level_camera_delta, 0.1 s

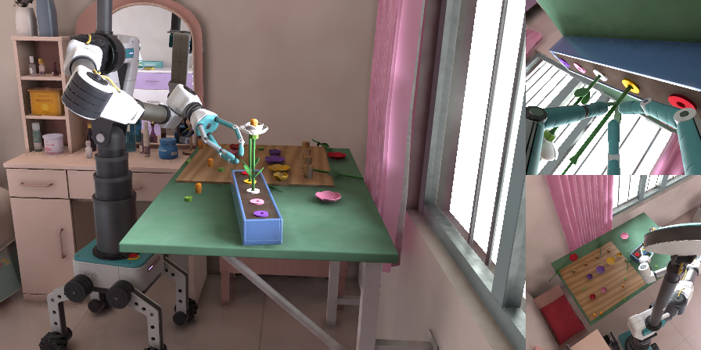R -71 347 1352, 60 45 -66, 67 18 72, 15, tips 0 -14 199, 12 7 199, -12 7 199. Base. Camera 1253, 0 28 96, 100 -2 0

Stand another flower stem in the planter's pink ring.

R514499537543526501501t500499500i500500500m500500500 B500500500
